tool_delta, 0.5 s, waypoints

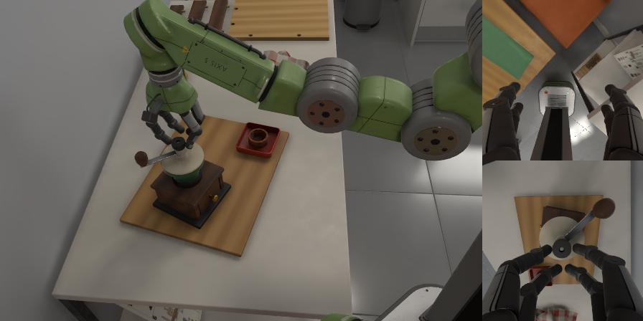R -168 629 621, 0 100 0, -94 0 33, 31, tips 17 -24 146, 18 23 146, -18 11 146, -18 -9 146. L 75 686 120, 0 100 0, -60 0 80, 126, tips 18 74 147, 18 -74 147, -18 -74 147, -18 74 147. Base. Camera 832, -5 76 65, 100 7 0

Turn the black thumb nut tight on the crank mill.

R500500484500500500503t501498500i500501500m500513500r500484500 L500500500500500500500 B500500500
